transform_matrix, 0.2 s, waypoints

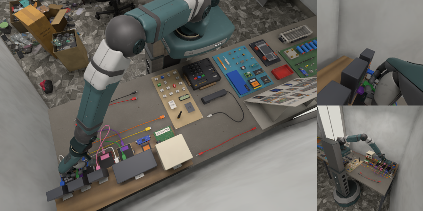R 405 -648 942, 41 -6 -91, -3 -100 5, 2, tips 20 35 107, 18 57 108, 7 46 62. Base. Camera 519 -355 1690, -33 18 -93, 40 92 3
matrix: 0.912 -0.026 0.409 0.405 -0.001 -0.998 -0.061 -0.648 0.409 0.055 -0.911 0.942; gripper: 0.002; thumb: 0.020 0.035 0.107; index: 0.018 0.057 0.108; middle: 0.007 0.046 0.062
base: 0.000 0.000 0.000

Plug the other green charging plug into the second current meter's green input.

matrix: 0.912 -0.026 0.409 0.405 -0.001 -0.998 -0.060 -0.649 0.409 0.054 -0.911 0.941; gripper: 0.000; thumb: 0.020 0.047 0.101; index: 0.020 0.047 0.103
